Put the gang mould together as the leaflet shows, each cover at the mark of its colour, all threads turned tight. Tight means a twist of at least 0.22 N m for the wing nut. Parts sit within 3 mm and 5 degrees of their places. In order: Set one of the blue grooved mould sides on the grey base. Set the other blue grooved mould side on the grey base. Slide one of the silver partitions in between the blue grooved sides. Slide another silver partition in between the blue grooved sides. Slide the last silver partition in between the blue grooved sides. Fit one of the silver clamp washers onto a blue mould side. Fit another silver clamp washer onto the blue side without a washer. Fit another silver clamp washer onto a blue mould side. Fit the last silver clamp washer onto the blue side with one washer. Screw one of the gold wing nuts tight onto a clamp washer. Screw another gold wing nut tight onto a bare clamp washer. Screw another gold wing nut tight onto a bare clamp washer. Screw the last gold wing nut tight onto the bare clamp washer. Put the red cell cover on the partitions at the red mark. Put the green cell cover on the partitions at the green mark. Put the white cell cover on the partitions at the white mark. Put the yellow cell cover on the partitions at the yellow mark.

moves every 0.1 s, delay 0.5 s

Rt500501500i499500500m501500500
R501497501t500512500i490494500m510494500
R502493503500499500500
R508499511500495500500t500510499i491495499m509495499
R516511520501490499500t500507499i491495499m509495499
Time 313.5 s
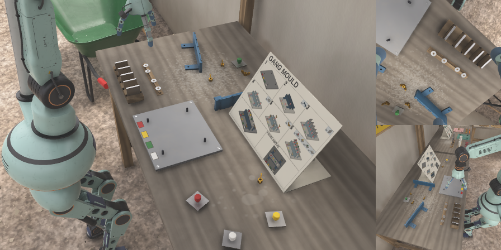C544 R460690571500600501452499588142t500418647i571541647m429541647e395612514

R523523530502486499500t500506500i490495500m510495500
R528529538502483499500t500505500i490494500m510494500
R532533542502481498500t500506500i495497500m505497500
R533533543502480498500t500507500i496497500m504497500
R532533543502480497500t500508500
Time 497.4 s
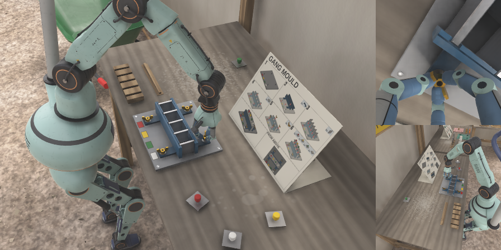C544 R520757501496600505457494590010t500488646i513507647m489506646e463635521

R499501501500532500500
hold
R500501501
hold
Rt501509496i485494493m511495494
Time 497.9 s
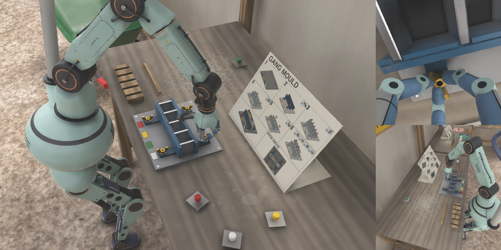C544 R520757501502600507548493588010t500488646i514506647m489506646e461633521

R500498502t500503499i495498498m504498498
R500496503t500499500i501500500m499501500
R500495503500500500500t500497500i503502500m498502500
R500495503499500501500t500496499i504503500m497503500
R501496502498500501500t500484499i513508500m485510500
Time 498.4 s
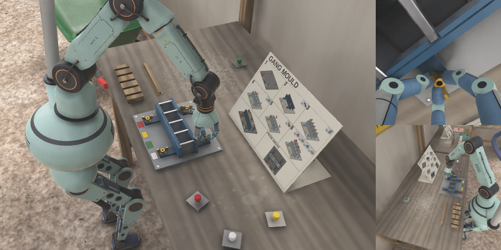C544 R519757501503600506570494571010t500488646i514506647m489506646e461633521

R501497502497499501500t500482499m484512499
R502498503497499502500
R502499502498500502500t500493500i503503500m496503500
R502500502498500501500m501499501
R501500503t500500501
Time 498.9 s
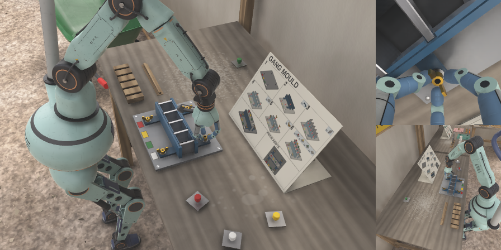C544 R520756501503600505571495570021t500481646i517508647m485507647e460632522

R499500506500499500500t500503501
R498500510500498500500t500504501
R500500516500497500500t500503500
R505501522500497500500t500504500
R514501519500497500500t500504499
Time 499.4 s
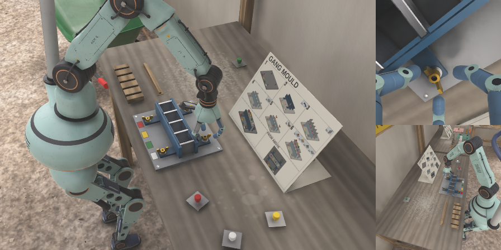C544 R520755503500600500571500571050t500465646i527515647m472516647e461632524

R521501511500497500500t500505499
R521500499500497500500
R516500489501496500500t500505499
R506500480501496499500t500503499
R494501477500496499500
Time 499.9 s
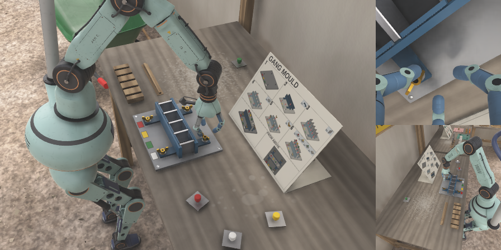C544 R522755510500600500568500574048t500466648i527515647m473516647e460632527

R484501482500496500500
R478500490500497500500t500496501
R478500502500497500500t500494502
R482501513500496501500t500492502
R492501521500496501500t500494502
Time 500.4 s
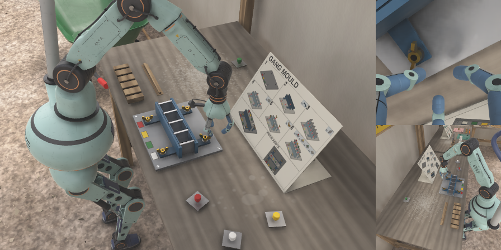C544 R529755506500600500563500578043t500474645i527515647m473516647e465636525

R504500524500497500500
R514500520500497500500
R520501511500497500500t500503499
R520501498500497500500t500505499
R516500487500497500500t500506498
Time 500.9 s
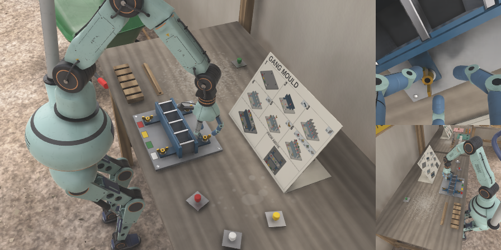C544 R519755506500600500557500582047t500468647i527515647m473516647e460632525

R506500479500496500500
R495500476500496499500t500501499
R484500481500496499500
R478501490500496500500t500496501
R479501504500497500500t500495502
